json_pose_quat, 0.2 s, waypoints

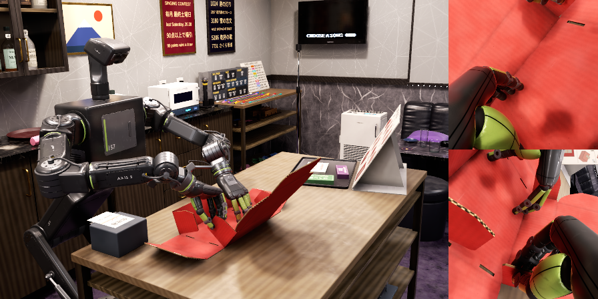R 598 -172 66, 39 -3 -92, 15 99 3, 0, tips 13 36 124, 21 49 124, 5 51 124, -13 51 122, -28 50 110. L 562 -13 15, 3 0 -100, -91 42 -3, 96, tips 15 10 123, 21 -102 125, 4 -106 125, -12 -103 121, -28 -101 104. Base. Camera 1269 -1194 592, -51 83 -25, 85 52 -3
{"right": {"position": [0.598, -0.172, 0.066], "rotation": [0.200, 0.076, 0.977, -0.001], "gripper": 0.000, "thumb": [0.013, 0.036, 0.124], "index": [0.021, 0.049, 0.124], "middle": [0.005, 0.051, 0.124], "ring": [-0.013, 0.051, 0.122], "little": [-0.028, 0.050, 0.110]}, "left": {"position": [0.562, -0.013, 0.015], "rotation": [0.014, -0.539, 0.842, -0.007], "gripper": 0.096, "thumb": [0.015, 0.010, 0.123], "index": [0.021, -0.102, 0.125], "middle": [0.004, -0.106, 0.125], "ring": [-0.012, -0.103, 0.121], "little": [-0.028, -0.101, 0.104]}, "base": [0.000, 0.000, 0.000]}

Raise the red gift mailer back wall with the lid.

{"right": {"position": [0.581, -0.172, 0.047], "rotation": [0.189, 0.077, 0.979, -0.002], "thumb": [0.021, 0.050, 0.120], "index": [0.020, 0.045, 0.122], "middle": [0.004, 0.050, 0.124], "ring": [-0.012, 0.048, 0.121], "little": [-0.026, 0.048, 0.109]}, "left": {"position": [0.558, -0.011, -0.003], "rotation": [0.005, -0.542, 0.840, 0.006], "gripper": 0.084, "thumb": [0.017, 0.005, 0.125], "middle": [0.004, -0.093, 0.127]}}
